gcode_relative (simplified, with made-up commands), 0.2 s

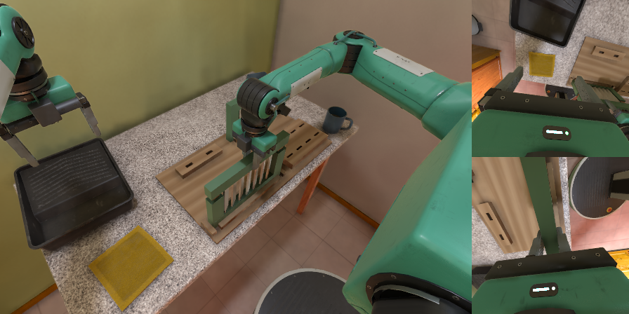R 474 -26 191, 0 -1 -100, -100 3 0, 26. L 680 319 352, 0 0 -100, 0 -100 0, 110. Camera 201 340 701, 45 -50 -74, -72 -70 3

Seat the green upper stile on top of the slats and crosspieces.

T1 G91 G1 X0.3 Y-0.2 Z-3.9 A0.0 B0.0 C-0.2 S0.3
